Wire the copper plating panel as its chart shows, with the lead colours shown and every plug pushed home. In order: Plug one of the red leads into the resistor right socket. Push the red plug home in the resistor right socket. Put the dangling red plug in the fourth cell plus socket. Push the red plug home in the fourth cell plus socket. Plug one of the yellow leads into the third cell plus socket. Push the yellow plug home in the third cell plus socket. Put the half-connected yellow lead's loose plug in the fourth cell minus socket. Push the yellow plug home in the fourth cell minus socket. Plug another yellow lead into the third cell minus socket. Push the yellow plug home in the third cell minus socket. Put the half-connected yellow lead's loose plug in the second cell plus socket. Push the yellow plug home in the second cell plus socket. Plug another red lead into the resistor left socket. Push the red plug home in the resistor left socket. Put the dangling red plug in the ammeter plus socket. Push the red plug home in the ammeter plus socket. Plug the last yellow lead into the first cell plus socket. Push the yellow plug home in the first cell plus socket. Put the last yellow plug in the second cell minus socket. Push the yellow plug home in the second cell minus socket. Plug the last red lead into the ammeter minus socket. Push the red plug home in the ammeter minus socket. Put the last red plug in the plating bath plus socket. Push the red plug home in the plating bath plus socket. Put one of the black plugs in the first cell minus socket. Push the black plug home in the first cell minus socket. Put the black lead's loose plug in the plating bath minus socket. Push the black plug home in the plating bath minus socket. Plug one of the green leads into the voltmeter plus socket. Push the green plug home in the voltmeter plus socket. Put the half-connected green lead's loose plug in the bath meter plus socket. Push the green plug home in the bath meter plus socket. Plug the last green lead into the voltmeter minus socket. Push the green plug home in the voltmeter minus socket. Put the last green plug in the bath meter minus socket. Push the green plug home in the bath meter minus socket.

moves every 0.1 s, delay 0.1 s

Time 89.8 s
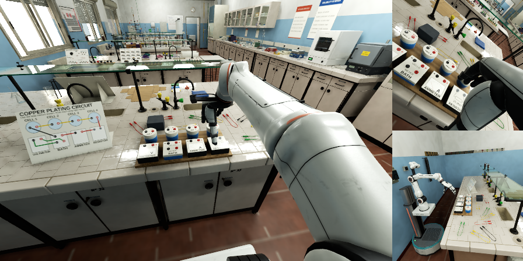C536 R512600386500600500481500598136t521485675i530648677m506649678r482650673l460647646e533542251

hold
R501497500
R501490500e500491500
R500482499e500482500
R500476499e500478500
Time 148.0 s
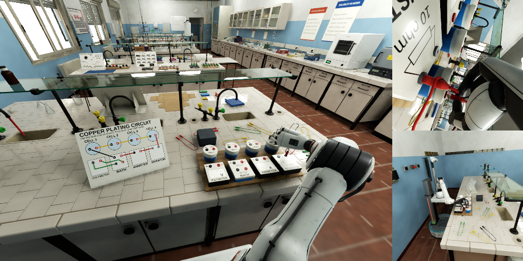C536 R628650436515536592402494519000t524552654i526580656m509564589r485560580l469559573e583573312

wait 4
R499500499
R499501498
R499503498
R499505499
R499506499
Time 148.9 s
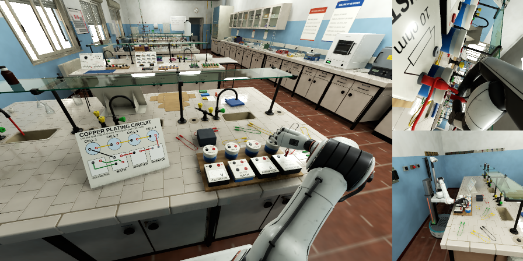C536 R628651436515536592402494519000t524552654i526580656m509564589r485560580l469559573e583573313

R500505499
R500505499
hold
hold
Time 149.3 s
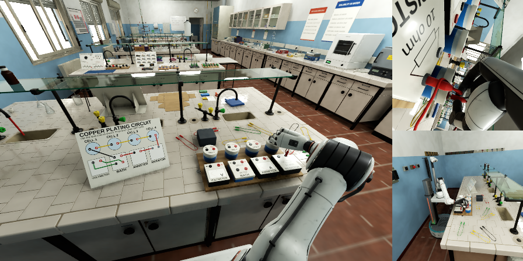C536 R628651436515536592402494519000t523553654i526580656m509564589r485560580l469559573e583574313

hold
R499502499t501504498i501495497
R499501499t500501500i500499500
R499500499t500499500i500501500
R499498498t501498500i500501500
R499491497t501498500i500501500
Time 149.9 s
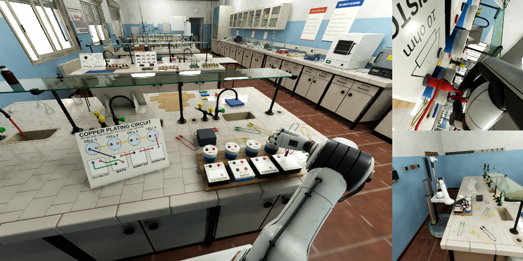C536 R628652435515537592402494519001t523551654i526582657m509564589r485560580l469559573e583574312

R498483495
R497478494
R497480494t500501500i500502499m500499502r500499501l500499501
R498488496t501500500m500499507r500499502l500499502
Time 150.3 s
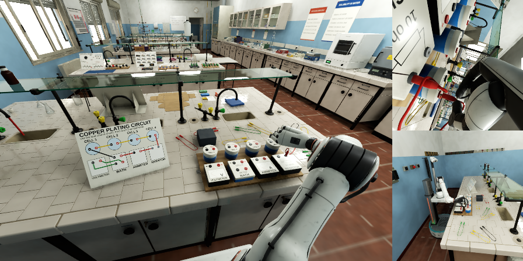C536 R627644433516536592402494519002t523550654i526583657m509564590r485560580l469559573e581569310

Ri500501500m500497510r500498509l501497508
Rt501499501m500498510r500500507l501499505
Rm500498506r500499504l501499503
Rm500500503r500500503l500500502
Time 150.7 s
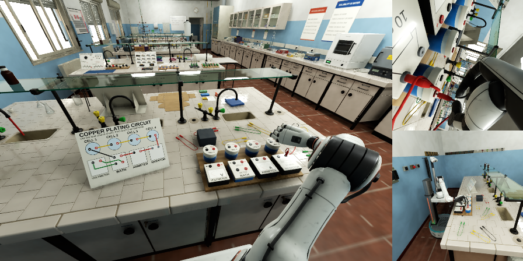C536 R627643433515536592402494519002t524549655i526584657m509561601r486558588l469557579e580569310

Rm500500503l500500504
R499498499r500500503l501500502
Rm499501503r500500503l501500502
Rl501500502
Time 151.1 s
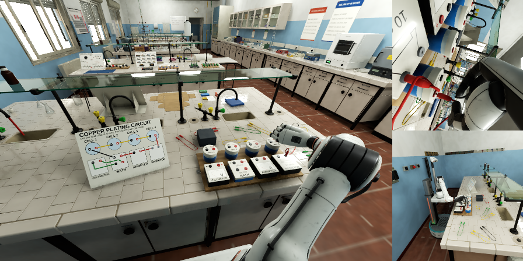C536 R627643433515536592402494519002t525549655i526584657m509561604r486558592l470556582e580569309

Rr500499502
Rl500499501
hold
Rt500505500i500495500
hold
Rt500505500i501495500
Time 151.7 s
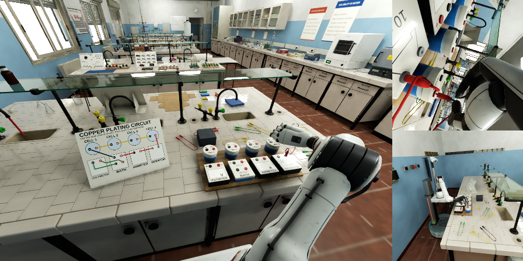C536 R627643433515536592402494519000t525553655i526581657m509561605r486557594l469555584e580569309

Rt500504500i501495500
R500501499t500503500i501495500
R500503499t500504500i500495500
R499504499t500500499i500498499l501500500
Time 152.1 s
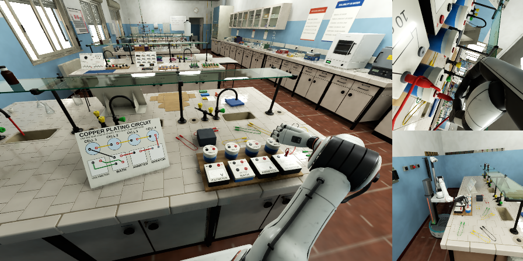C536 R627644433515536592402494519000t525557655i527576658m508561605r486557594l469555584e581570310

R499503499t500504497i500495497m500500498r500500498l501501499
R499503499t501504498m500500496r500500496l501501497
R499505499t501507497i501493496m500500495r500500496l501500496
R499507499t502509496i502491495m500500495r500500496l501501496
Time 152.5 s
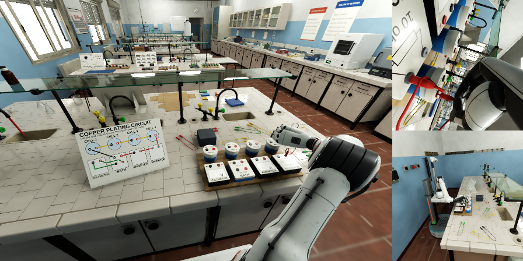C536 R627645433515536592402494519000t524558654i526575657m509562601r486557590l470556581e581570310

R499509499m500500495r500500496l501501496
R499511499m500500496r500501496l501501497
R499513499m500500496r500501496l500501497
R500511499m500500496r500501496l500501497
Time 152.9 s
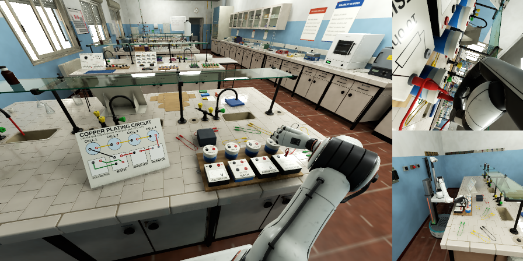C536 R627646434515536592402494519000t524558654i527575657m509562595r486558584l470558576e582570311

R499513499m500500496r500501496l500501497
R499515499t501508496m500501496l500501497
R499517499r499502498
R500500501500500500500m500502498r499502498
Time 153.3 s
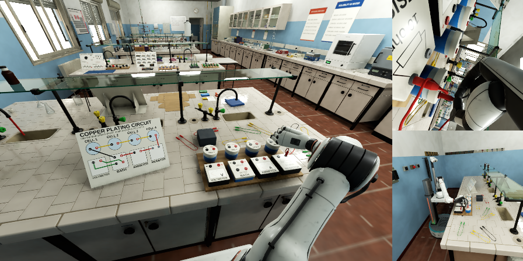C536 R627646434516535592402494519000t524558654i527575657m509563590r486559581l469559573e582571311

hold
Rm500501499r500502499
hold
hold
R499500499
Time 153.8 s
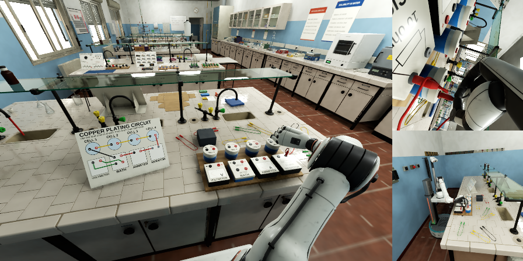C536 R627646434515535592402494519000t524558654i527575657m509564589r486561580l469559573e581571310

R499499499
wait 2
Rt501506497i501493496m500499501
Rt500496499i499503498m500501505r500498505l500500504
Rt500486501i498514500m500496510r500495508l502496507
Rt500482502i498518500m500498513r500498507l501498506
Rt500484502r500499504l500499503
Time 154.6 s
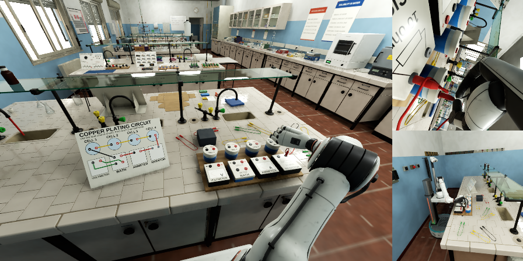C536 R627646434515535592402494519007t524546655i525588656m509561600r486557587l470556579e581571310

Rt500493500m500502505r500500503l500499502
R499498499t500499499m500501503r500500503l500500502
Rm500500502r500500503l500500502
Rr500500503l501500503
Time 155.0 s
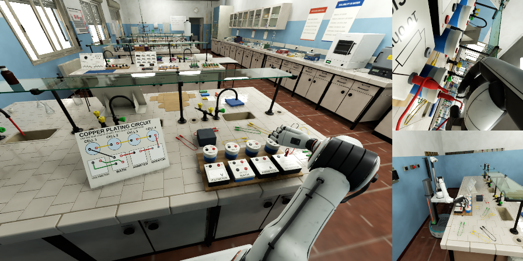C536 R627646434516535592402494519017t524540655i525594656m509562606r486557591l469556582e581570310

Rr500500503l501500502
R499498496l501500502
R498497491l500500501
R497496483
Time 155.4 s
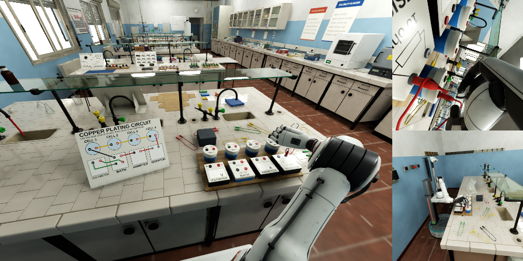C536 R627646432516535592402494519017t524540654i525594656m509562606r486557594l470556584e581569309

R496494476
R494489468
R491481458500499500500
R489470459500497500500
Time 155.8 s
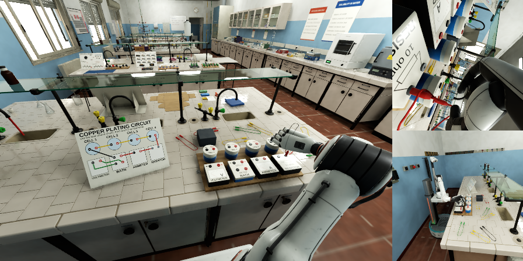C536 R625641418516535592402494519017t524540654i525594656m509562606r486557594l470556584e577561301

R487459471499494499500
R488457486498492499500
R490461496498491499500
R492469500499492499500
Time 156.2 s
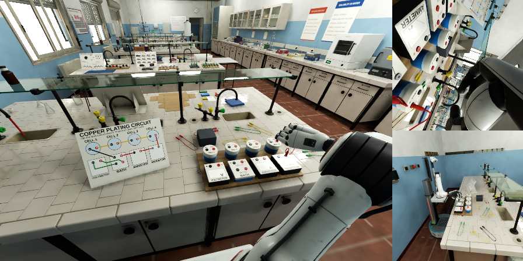C536 R620624410508535593401496510017t524540655i525594656m509562606r486557594l470556584e571555295

R492475501499493499500
R494483501500495500500
R497492500
hold
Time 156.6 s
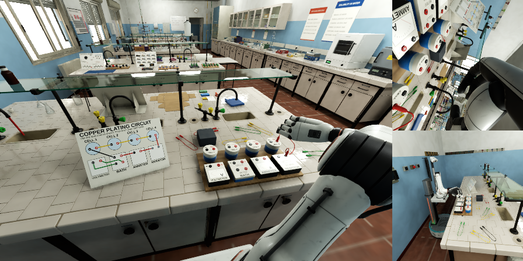C536 R617616411501536593400496503017t524540655i525594656m509562606r486557594l470556584e570555295

R499499500500500500500
hold
hold
hold
B501500500
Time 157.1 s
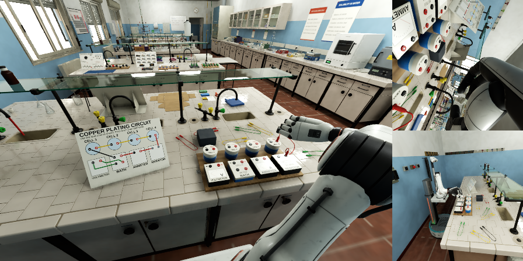C536 R617616411501536593400496503017t524540655i525594656m509562606r486557594l470556584e570555295

B509496499
B522490497
B535484495
B540481495
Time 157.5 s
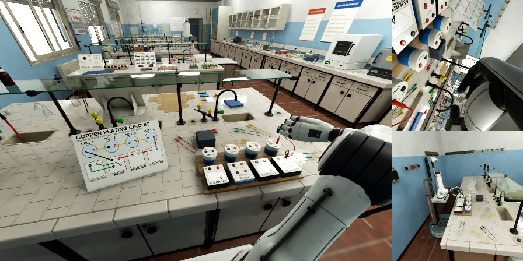C536 R618616411502536593400496503017t524540655i525594656m509562606r486557594l470556584e570555296

B537483495
B526488496
B512495498
R498497495
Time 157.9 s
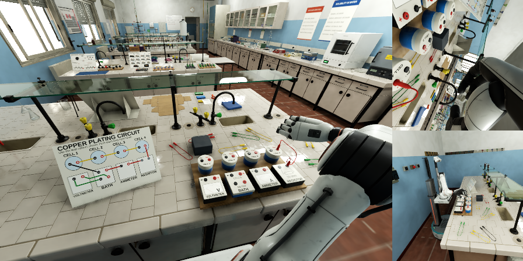C536 R617617410501536593400496503017t524540655i525594656m509562606r486557594l470556584e570555294

hold
hold
hold
hold
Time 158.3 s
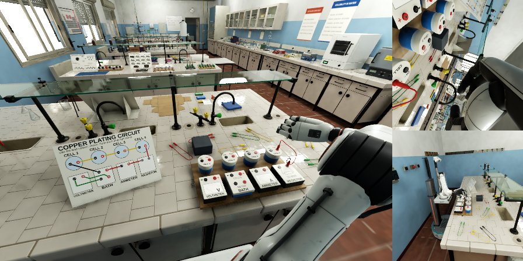C536 R617617411501536593400496503017t524540655i525594656m509562606r486557594l470556584e570555295

hold
hold
R492498501498495497500
R484497503496490494500
R478497505494486491500
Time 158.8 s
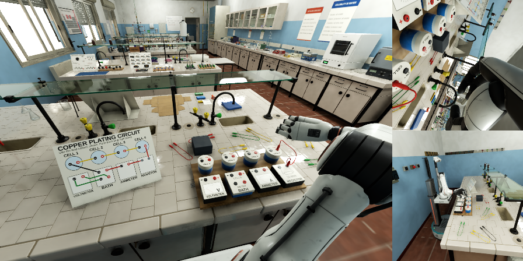C536 R614616411496539592400501496017t524540655i525594656m509562606r486557594l470556584e570555296

R474497506493483488500
R470496507491480486500
R467497508489479484500
R469501509488479482500
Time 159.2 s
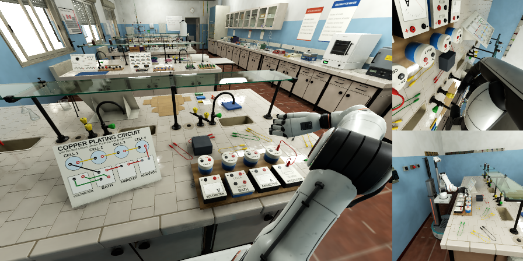C536 R599616414479554581410522462017t524540654i525594656m509562606r486557594l470556584e568557303

R474505509489479481500
R481511509490478481500
R487515509491478481500
R489518510492478481500
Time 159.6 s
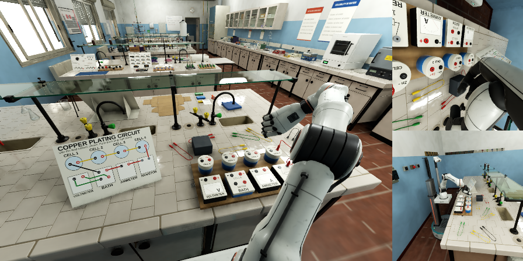C536 R592622416474570567433536436017t524540655i525594656m509562606r486557594l470556584e566563314

R490519510492478481500
R490520510492477481500
R490521510492477481500
R489521510492476481500
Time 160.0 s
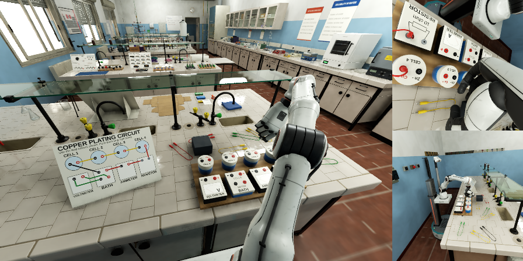C536 R588633420476585547476542412017t524540655i525594656m509562606r486557594l470556584e562571326

R488521510492476481500
R487522510491476480500
R487523510491475479500
R486525512491475478500
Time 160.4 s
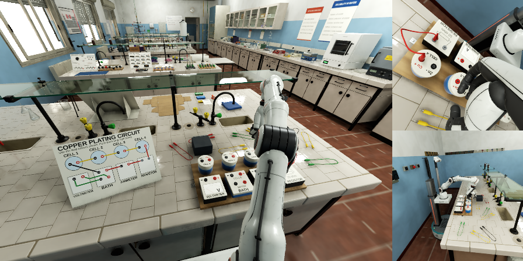C536 R584643424488595528523530407017t524540655i525594656m509562606r486557594l470556584e552576335

R485526515491476478500
R484529520492477478500
R483533525494477478500
R482534528495479479500
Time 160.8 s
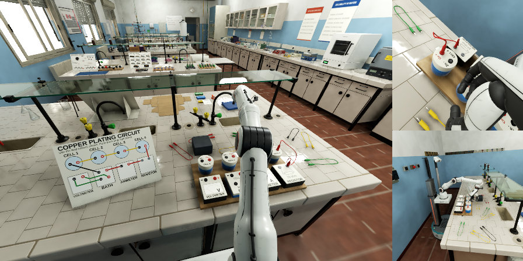C536 R579655431508598518556510418017t524540655i525594656m509562606r486557594l470556584e540582341

R483532528497481480500
R485528524498483484500
R487522519499485488500
R490517515500488491500
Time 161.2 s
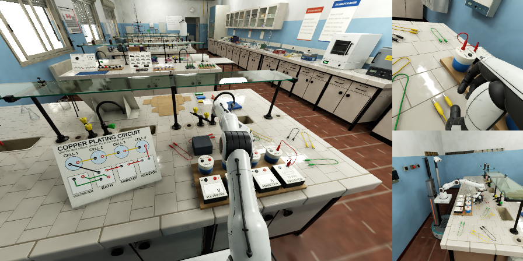C536 R574667442526595517576491435017t524540655i525594656m509562606r486557594l470556584e530591346

R492513512500491493500
R495507506501495496500
R498502501501498499500
hold
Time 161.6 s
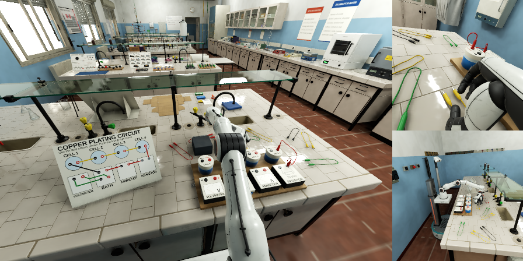C536 R572671445531593520580486442017t524540655i525594656m509562606r486557594l470556584e527592347

hold
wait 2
R501500499
R502500499
hold
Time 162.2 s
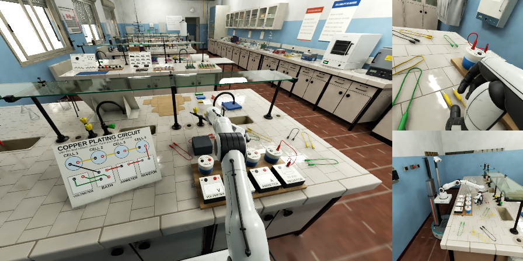C536 R572671445531593520580486442017t524540655i525594656m509562606r486557594l470556584e528592347

hold
hold
R507508500
R515517502
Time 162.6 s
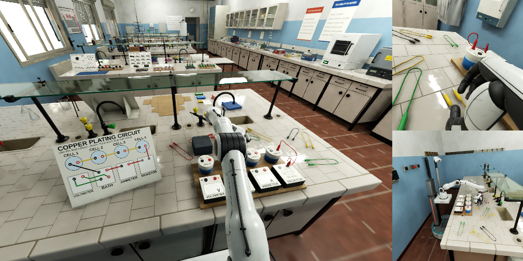C536 R573672446531593520580486442017t524540655i525594656m509562606r486557594l470556584e528593348

R516520502
R512516502
R509512501
R507509499
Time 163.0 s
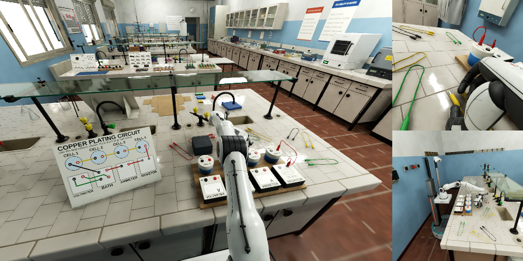C536 R579681447531593520580486442017t524540654i525594656m509562606r486557594l470556584e531598350

R503504499
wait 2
Rt500504501i500495501
Ri500495500
Ri501495500
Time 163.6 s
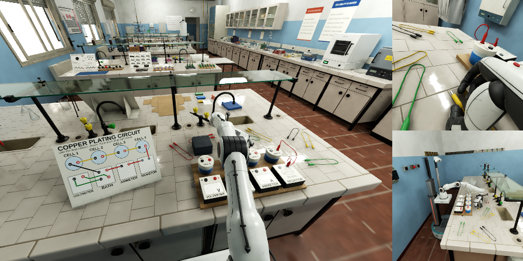C536 R580681447531593520580486442013t525542654i525591657m509562606r486557594l470556584e531598350

R500500498t500502500i501494500
hold
Rt499502500i500495500
Rt499503500i500494499
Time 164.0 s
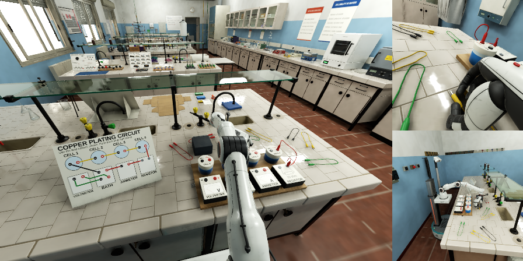C536 R580682447531593520580486442006t525546654i526584657m509562606r486557594l470556584e531598350

Rt499503500
Rt500504500i501495500
Rt500504500i501495500
R500500499t500499500i500499499
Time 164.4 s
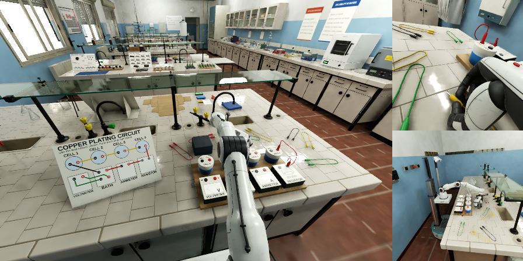C536 R580682447531593520580486442000t525549654i526579657m509562605r486557594l470556584e531598350

Rt500501499i500498498m500500498r500500498l500500499
Rt500503498i500496497m500499495r500500496l501500496
Rt501504498r500500496l501501496
Rt501506498i501495498m500500495r500500496l501501496
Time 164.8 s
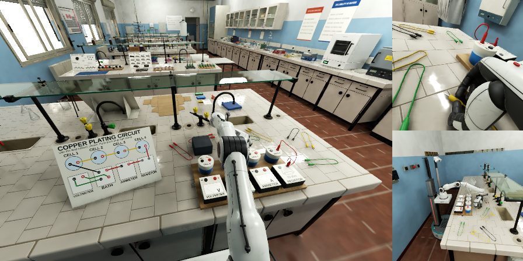C536 R580682447531593520580486442000t524550653i526577655m509561602r486557591l470556582e531598350

R500500499t501505499i501496499m500500495r500500496l501501496
Rt500503500i500497500r500500496
Rt500503499i500497499m500500496r500501496l500501497
Rt500504499i500496498m500500496r499501496l500501497
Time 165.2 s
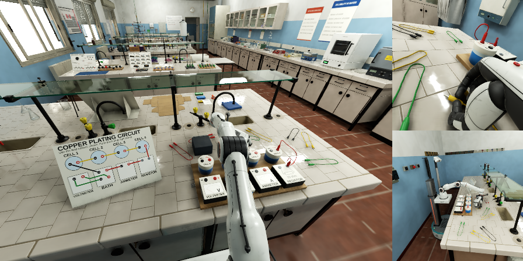C536 R580682447531593520580486442000t525551654i526577656m509561596r486557586l470557577e531598350

Rt501505498i501495497m500500496r499501496l500501497
Rt501506498i501494497m500501496r499501496l500501497
Rt501507497i501494496l500501498
Rt501508497i502493496m500502498r500502498
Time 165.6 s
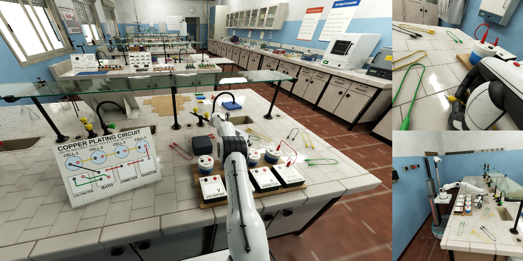C536 R580682447531593520580486442000t525551654i526577656m509562591r486559581l469559573e531598350

Rm500502498
Rr500502499
hold
hold
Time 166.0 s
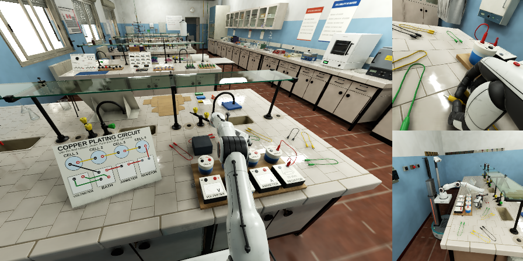C536 R580682447531593520580486442000t525551654i527577656m509564589r486561580l469559573e531598350

R500493499499500500500
R501486499498499499500
R501475500497496498500t501505498i500495497
R500466499494494497500t500502499i499497499
